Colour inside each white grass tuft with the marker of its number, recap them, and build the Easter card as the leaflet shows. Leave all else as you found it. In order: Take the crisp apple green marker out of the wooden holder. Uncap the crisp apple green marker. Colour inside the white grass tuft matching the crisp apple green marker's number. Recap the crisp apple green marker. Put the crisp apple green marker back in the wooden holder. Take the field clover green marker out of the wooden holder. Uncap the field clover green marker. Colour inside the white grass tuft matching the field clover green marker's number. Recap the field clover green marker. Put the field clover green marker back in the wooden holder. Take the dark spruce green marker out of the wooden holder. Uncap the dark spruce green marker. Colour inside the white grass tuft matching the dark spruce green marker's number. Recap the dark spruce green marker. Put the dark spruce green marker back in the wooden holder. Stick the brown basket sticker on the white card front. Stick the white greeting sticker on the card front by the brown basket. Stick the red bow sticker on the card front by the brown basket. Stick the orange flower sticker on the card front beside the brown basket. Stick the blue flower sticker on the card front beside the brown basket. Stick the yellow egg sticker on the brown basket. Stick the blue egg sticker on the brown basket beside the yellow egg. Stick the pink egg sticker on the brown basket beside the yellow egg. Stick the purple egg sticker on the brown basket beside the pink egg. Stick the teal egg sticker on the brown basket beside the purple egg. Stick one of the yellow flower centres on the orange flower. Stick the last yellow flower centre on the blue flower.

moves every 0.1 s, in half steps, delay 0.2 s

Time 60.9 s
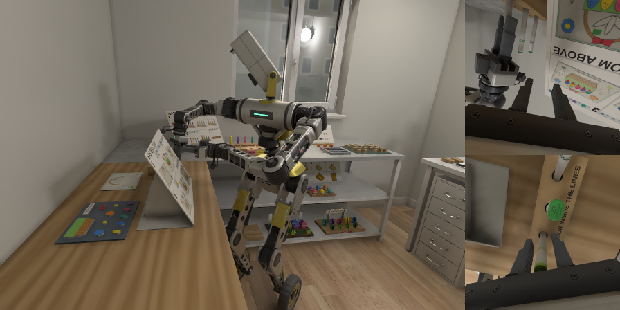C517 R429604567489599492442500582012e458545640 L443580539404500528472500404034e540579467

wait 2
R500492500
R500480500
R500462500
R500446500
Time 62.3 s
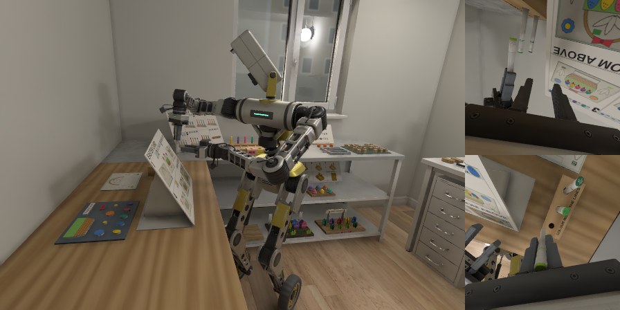C517 R433573559492599490426501568013e447542632 L443580539404500528472500404034e540579467

R533434447498464500500
R535440445498464502500
R537452443498466502500
R537466443500470500500
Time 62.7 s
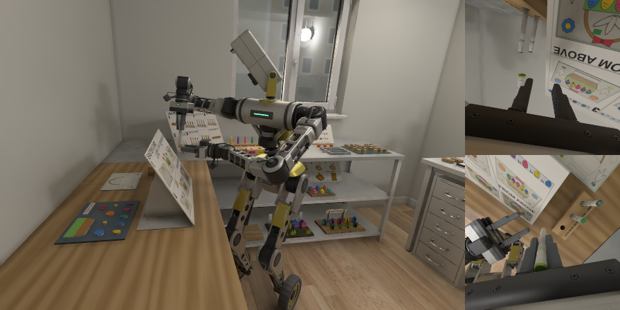C517 R440558548494599488411500545013e437533620 L443580539404500528472500404034e540579467

R528488456500478500500
R518510469500484500500
R510520485
R503518496
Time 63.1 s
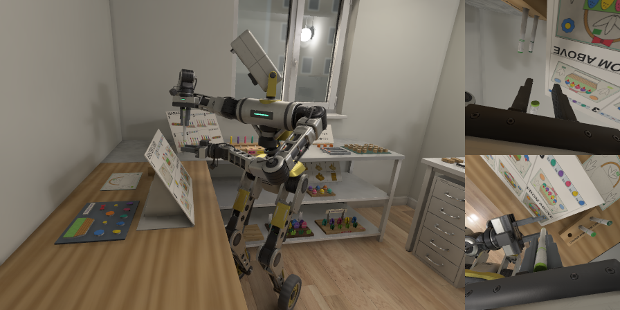C517 R446555538496599487404500528013e432527610 L443580539404500528472500404034e540579467

R500510500
R500504500498500500500
hold
hold
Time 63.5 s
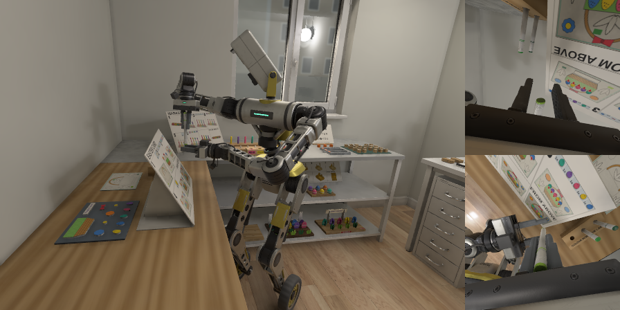C517 R447558537496599487404500528013e432528610 L443580539404500528472500404034e540579467

R500506500
R500516502
R500526502
R498530502
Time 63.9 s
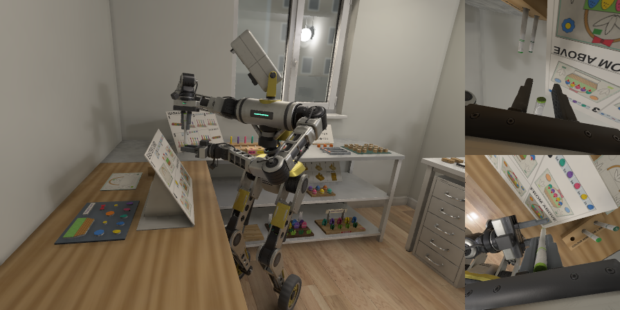C517 R447559537496599486404500527013e432529611 L443580539404500528472500404034e540579467

R500526502
R500520502
R500510500
R500504500
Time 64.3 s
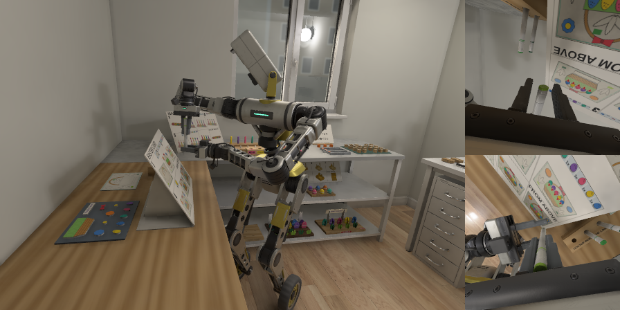C517 R447565538496599486404500528013e433531613 L443580539404500528472500404034e540579467

hold
L500500500500500500466
hold
hold
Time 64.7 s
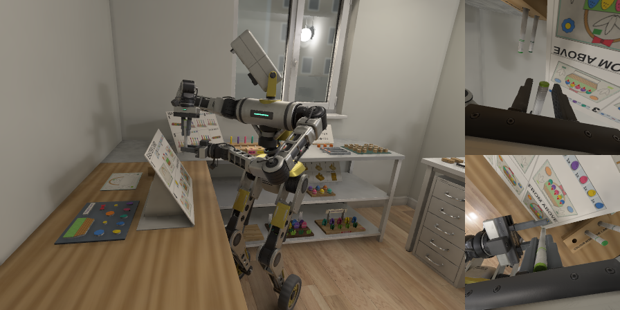C517 R447565538496599486404500527013e433531613 L443580539404500528472500404019e540579467

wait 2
R500496500
R500492500
R500486500
R500482500
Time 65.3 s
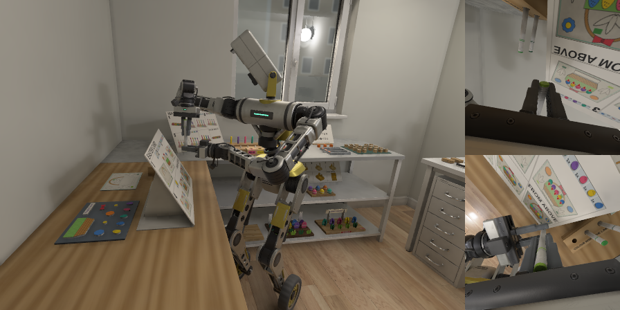C517 R447565538496599486404500528013e433531613 L443580539404499528472500404014e540579467

R500476498
R500476500
R500476500e499488496
R500478500e499488494
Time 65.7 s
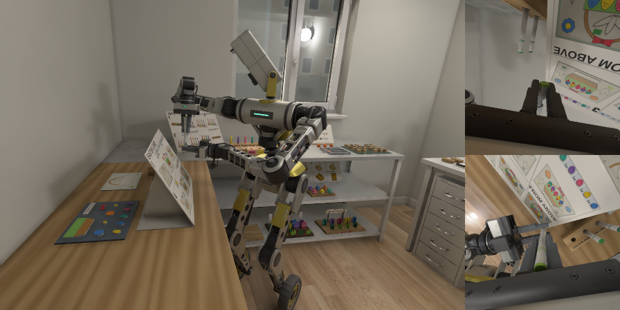C517 R447560538496599486404500528013e432530611 L443580539404500528472500404014e540579467

R500484500e499492496
hold
hold
hold
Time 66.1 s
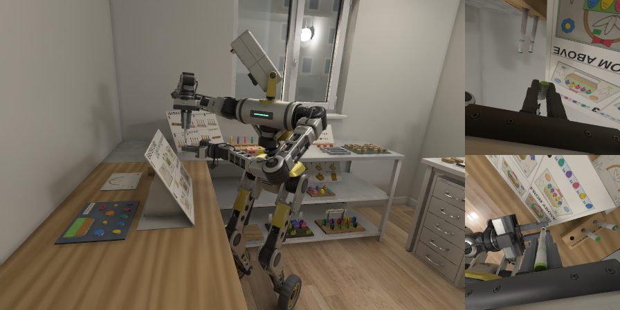C517 R447557538496599486404500528013e432528611 L443580539404500528472500404014e540579467

R497488496
R491470493498504502500
R480450486493508509500
R467436480488512514500
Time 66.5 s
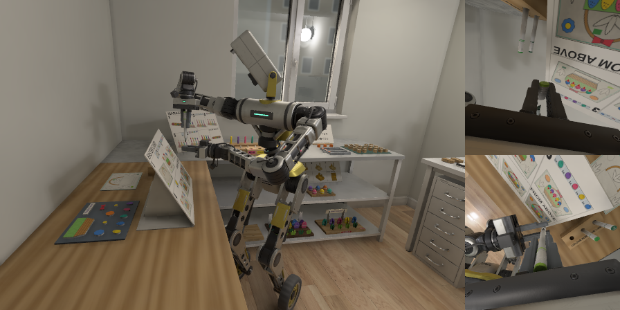C517 R446554537495599486404499529013e432527610 L443580539404500528472500404014e540579467

R450434472484518516500
R435438468482524518500
R423448468484528516500
R415462469487532512500e498482482
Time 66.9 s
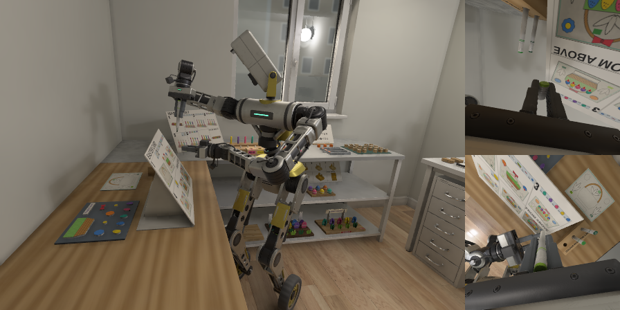C517 R436541532482596477409492541013e431523606 L443580539404500528472500404014e540579467

R410486474493534505500
R408510478496534499500
R409538484501532490500
R416556487504532485500
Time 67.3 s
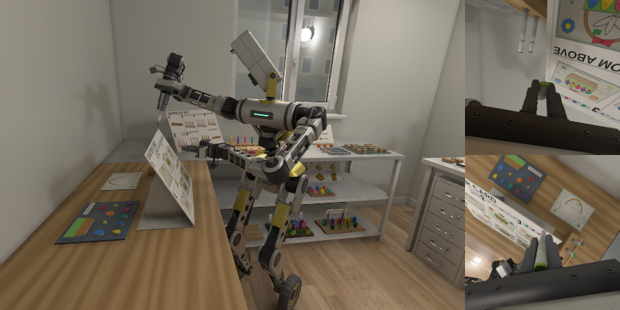C517 R417537526472593477422492562013e430520602 L443580539404500528472500404014e540579467

R424572492506530483500
R432580493506530483500
R439588496508528483500
R443592497508528483500
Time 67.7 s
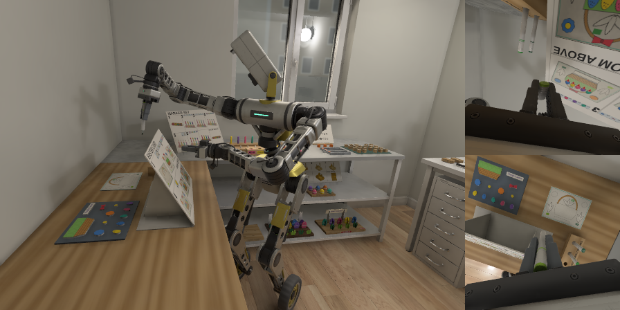C517 R400551524480597486438498578013e428523597 L443580539404500528472500404014e540579467

R447594497506530485500e492512473
R451594494505530489500
R457594492505530493500
R459596493503532496500
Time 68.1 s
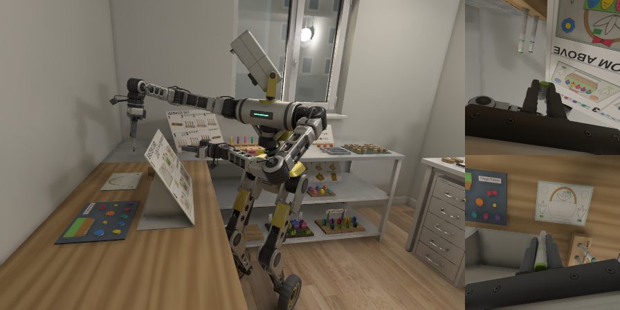C517 R388571523489599495457500590013e426526590 L443580539404500528472500404014e540579467

R460592491500534500500
R464586489499532504500
R472576490499528506500
R481564492497522506500
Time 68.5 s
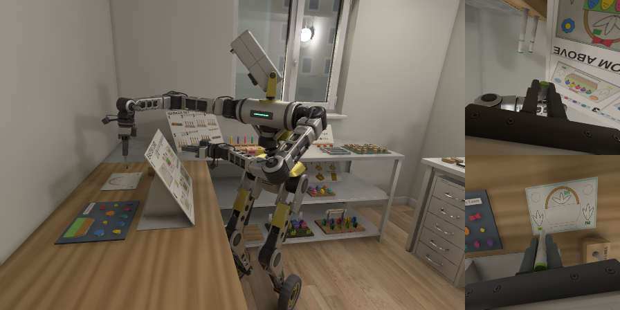C517 R380591521489599499480499598013e424533582 L443580539404500528472500404014e540579467

R489544495497512504500
R496524499498506502500
R498510498
hold
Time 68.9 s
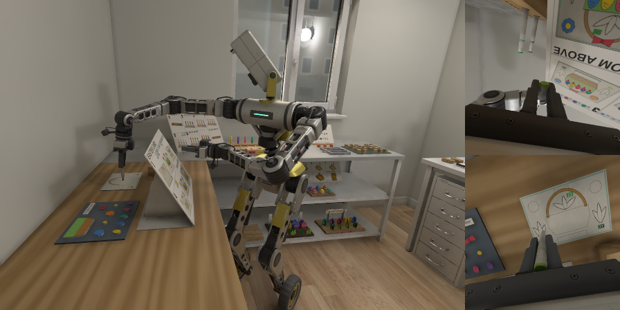C517 R377601520486599499491500600013e424536580 L443580539404500528472500404014e540579467

hold
hold
R502506502
R500514502
R500520502
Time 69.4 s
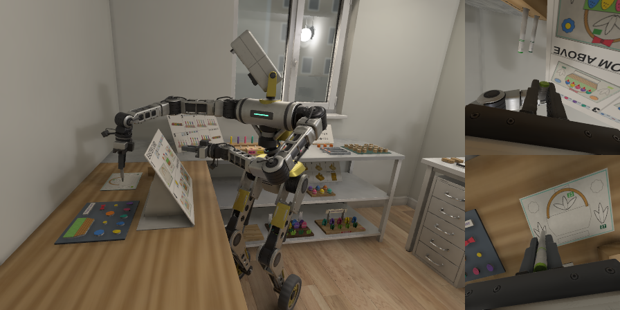C517 R377602520486599499491500600013e424537580 L443580539404500528472500404014e540579467

R500520502
R500518502
R500518500
hold
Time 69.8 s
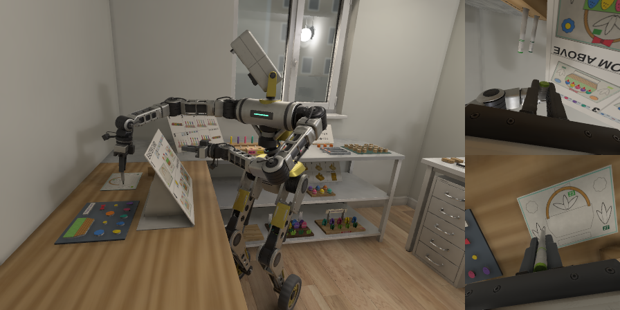C517 R377606520486599499491500600013e424538580 L443580539404500528472500404014e540579467

R500504500
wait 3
R502506500
R512506498
R524506497
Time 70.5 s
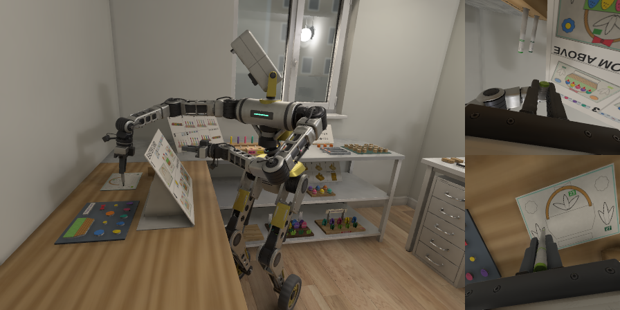C517 R377607520486599499491500600013e424539580 L443580539404500528472500404014e540579467

R529506494
R531504492
R529500490
R519494493 L500500500
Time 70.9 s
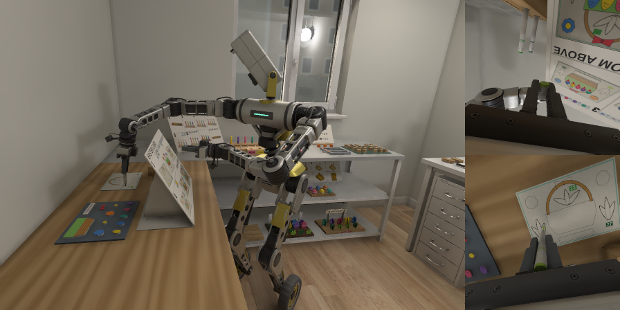C517 R381607519485599499491500600013e424538582 L443580539404500528472500404014e540579467

R482490502
R453490510
R461504509
R486516504
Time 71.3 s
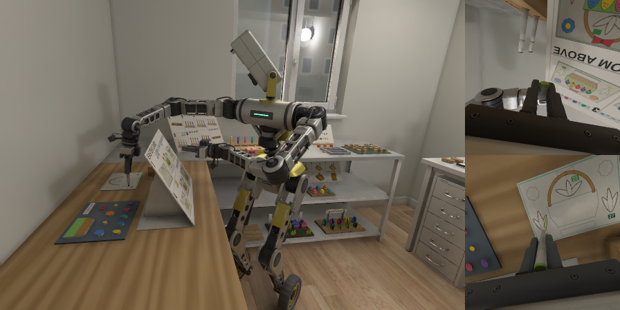C517 R381606519486599499491500600013e424538581 L443580539404500528472500404014e540579467

R510512499
R524504495
R526500497
R520494497
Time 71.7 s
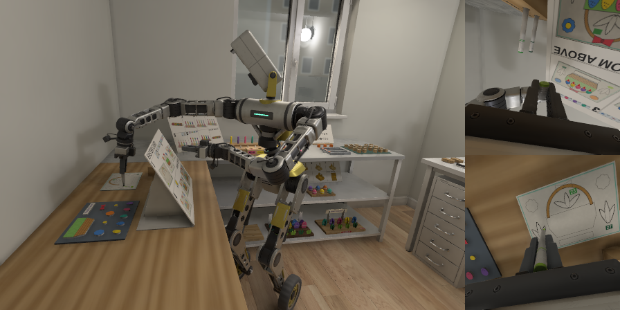C517 R379607519485599499491500600013e424539581 L443580539404500528472500404014e540579467

R483490490e497490478
R449490482
R456502488
R486516498
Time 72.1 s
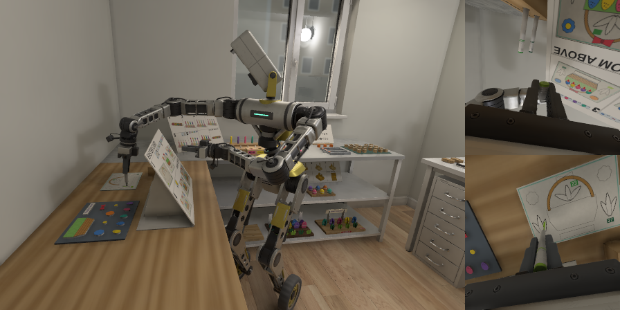C517 R378606518486599499491500600013e424538577 L443580539404500528472500404014e540579467

R509514505
R523506505
R529506506
R531506508
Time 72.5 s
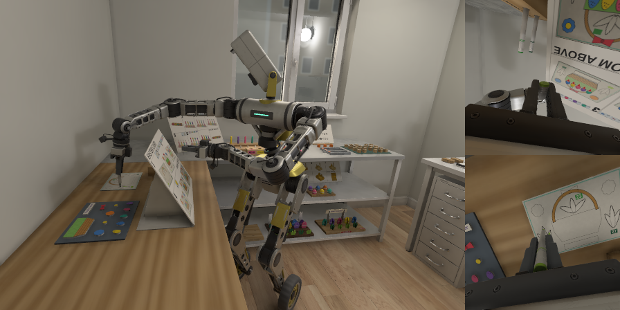C517 R376607517485599498491500600013e424538577 L443580539404500528472500404014e540579467

R533506508
R533504506
R531500504
R518494502
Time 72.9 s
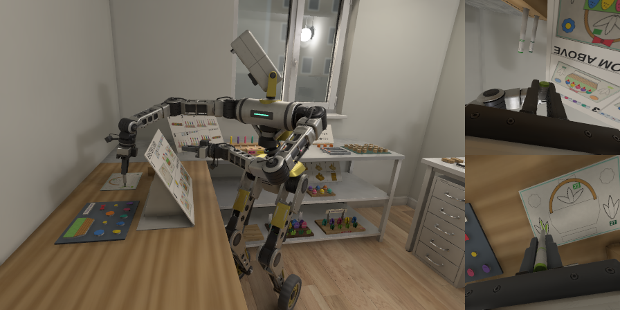C517 R382607518485599498491500600013e424538581 L443580539404500528472500404014e540579467

R475488495
R438488488
R450504488
R483516496
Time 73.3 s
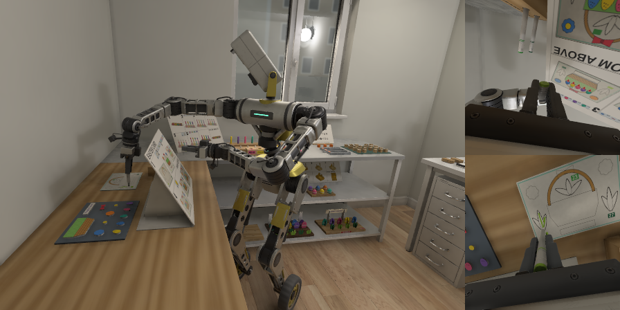C517 R380605518486599499491500600012e424538578 L443580539404500528472500404014e540579467

R510514503
R523506505
R529504506
R531504506
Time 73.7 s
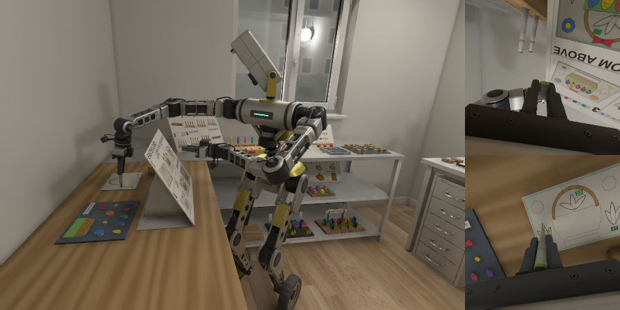C517 R378607517485599498491500600012e424538578 L443580539404500528472500404014e540579467

R529500506
R521494503
R489488491
R463488479
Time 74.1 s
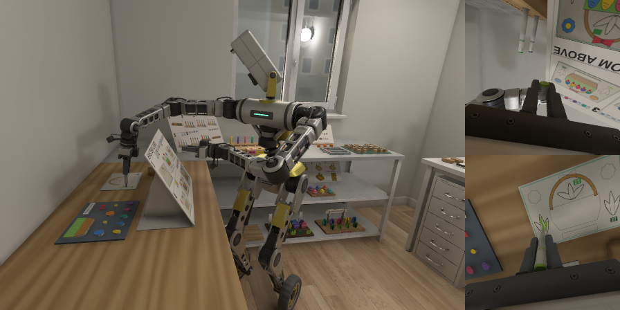C517 R383607518486599499491500600012e424538582 L443580539404500528472500404014e540579467

R469504482
R489516495
R507514507
R520504512
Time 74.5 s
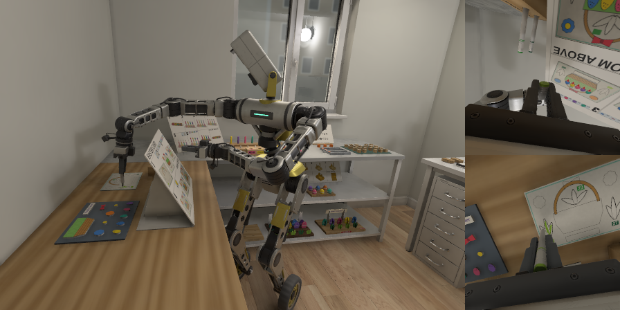C517 R379607515487599499491500600012e424539576 L443580539404500528472500404014e540579467

R524498515
R518494512
R491488493
R471490478
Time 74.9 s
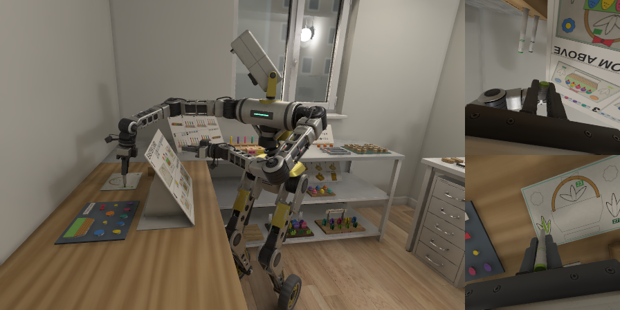C517 R382607517486599499491500600012e424538580 L443580539404500528472500404014e540579467

R475504479
R491516493
R509514507
R520504514
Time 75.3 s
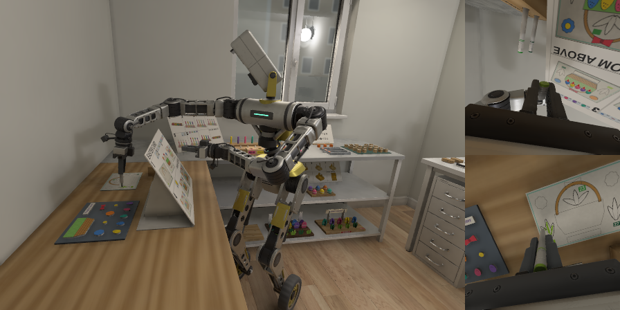C517 R378607514486599499491500600012e424539574 L443580539404500528472500404014e540579467

R527504519
R525504519
R523498519
R513492519
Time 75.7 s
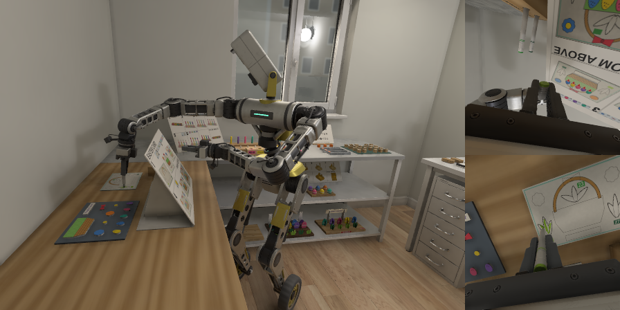C517 R382607517485599498491501600012e424538581 L443580539404500528472500404014e540579467

R472488514
R437488510
R450494507
R482498502
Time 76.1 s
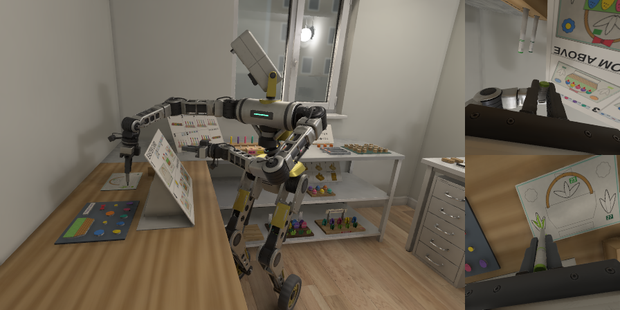C517 R380605520486599499491500600012e424538581 L443580539404500528472500404014e540579467

hold
hold
R510502499501500494500
R516506498500500488500
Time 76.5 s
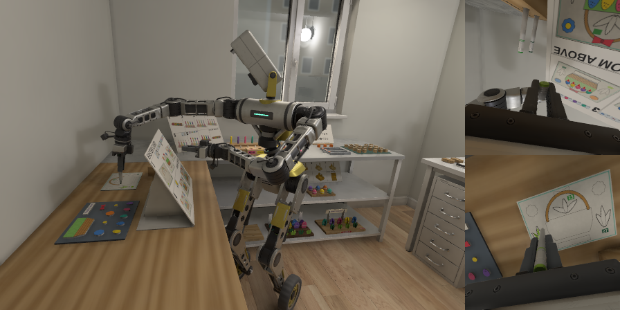C517 R375605521486599499491500600012e424538579 L443580539404500528472500404014e540579467

R512512498501500492500
R504516499
R500512502
hold
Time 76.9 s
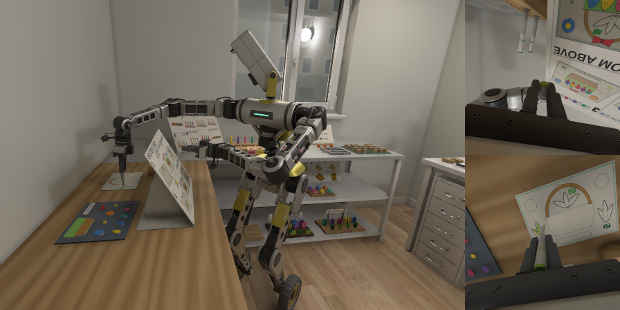C517 R377607520492600499491500600012e424539578 L443580539404500528472500404014e540579467

R500506500
hold
hold
hold
R502504502
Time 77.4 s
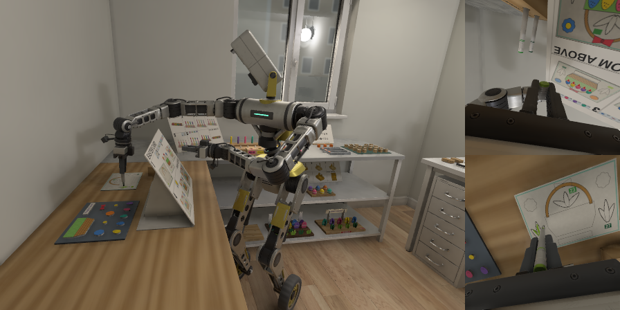C517 R377607520491600499491500600012e424539578 L443580539404500528472500404014e540579467

R512504500e499492506
R524504497
R529504494
R529504492
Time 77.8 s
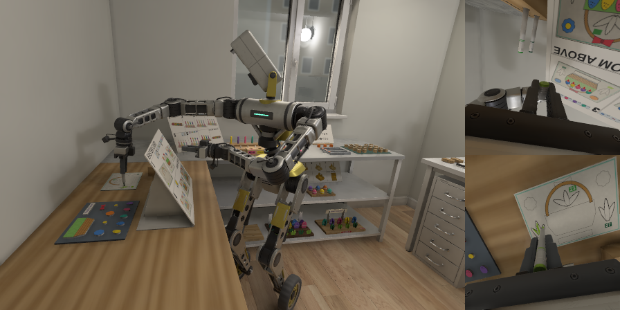C517 R380607520491600499491500600012e424538579 L443580539404500528472500404014e540579467

R527500492
R521496493
R496490497
R474488499
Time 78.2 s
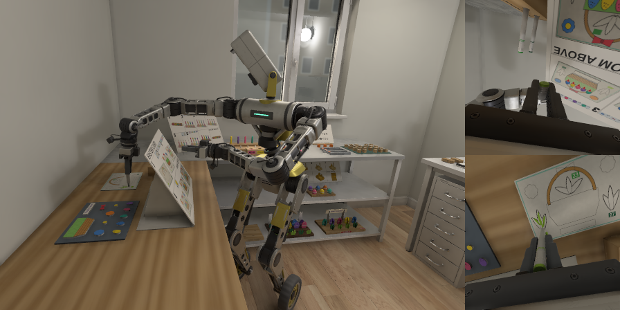C517 R385607518491600499491500600012e424538581 L443580539404500528472500404014e540579467

R476502501
R492514501
R510512501
R523504503
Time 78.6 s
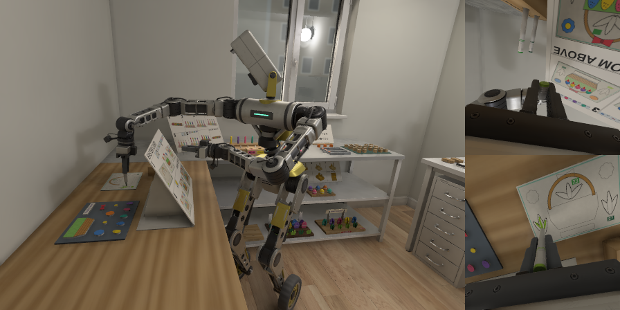C517 R381607518492600499491500600012e424538579 L443580539404500528472500404014e540579467

R527500505
R518496502
R482490484
R451488468
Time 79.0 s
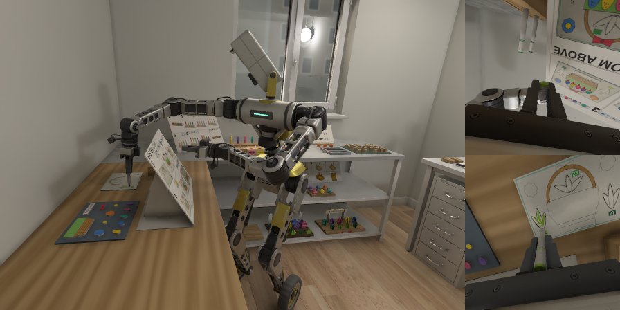C517 R386607519491600499491500600011e424538582 L443580539404500528472500404014e540579467

R460502475
R485514492
R507512507
R520504512
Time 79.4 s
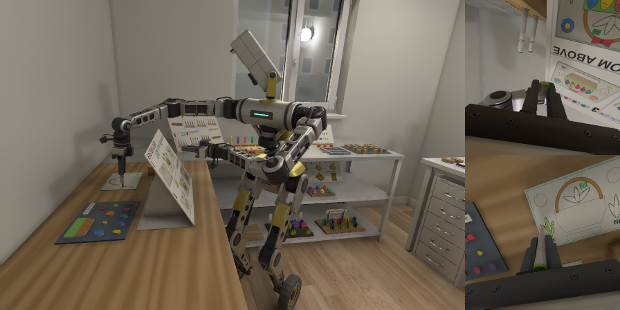C517 R379607515492600500491500600011e424539573 L443580539404500528472500404014e540579467

R524504517
R525502521
R523500521
R512496517
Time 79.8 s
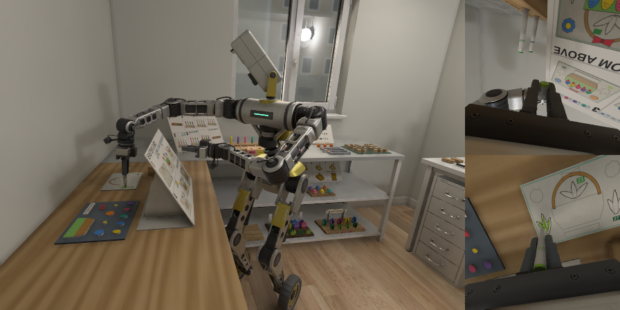C517 R383607517491600499491500600011e424538579 L443580539404500528472500404014e540579467

R474490514
R439488510
R450492505
hold
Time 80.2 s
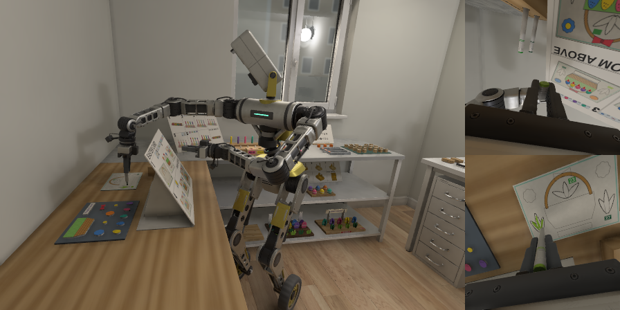C517 R378605521492600499491500600011e424538579 L443580539404500528472500404014e540579467

R498498500
hold
hold
R502500502500500498500
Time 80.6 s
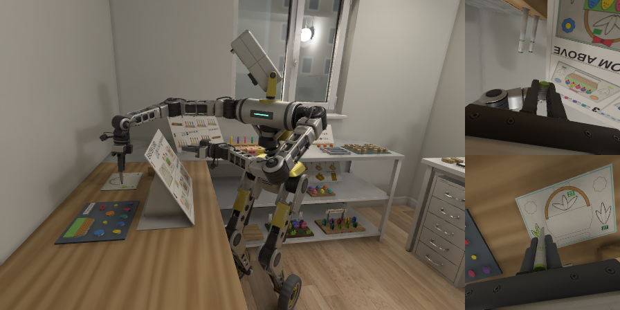C517 R376605521491600499491500600011e424538578 L443580539404500528472500404014e540579467

R502502502499500496500
R502510502
R504516499
R512512498
R522506499
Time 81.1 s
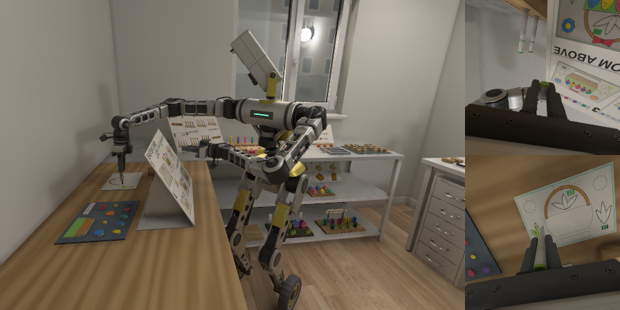C517 R376606521493600499491500600011e424539578 L443580539404500528472500404014e540579467

R528504498
R530504498502500498500
R529504494
R529502492
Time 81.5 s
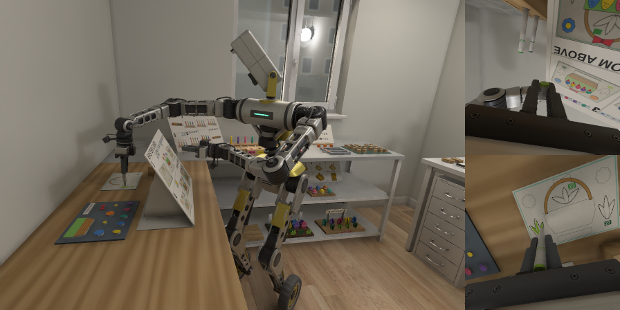C517 R381607521492600499491500600011e424539580 L443580539404500528472500404014e540579467

R529500490
R519496491
R472490504
R427488514e501494474
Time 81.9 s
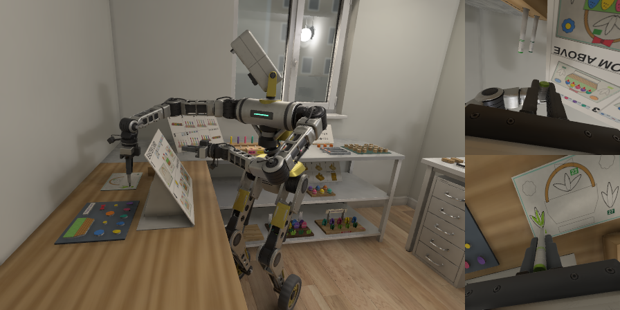C517 R387607519493600500491500600011e424538581 L443580539404500528472500404014e540579467

R441502512
R478512503
R507512495
R519504491
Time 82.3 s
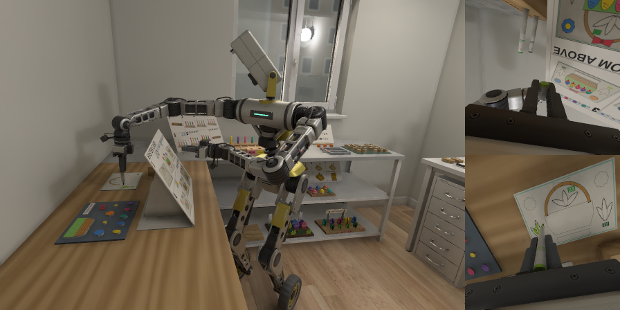C517 R377607521494600500491500600011e424538577 L443580539404500528472500404014e540579467

R527504492
R530502498
R532500500
R524496499
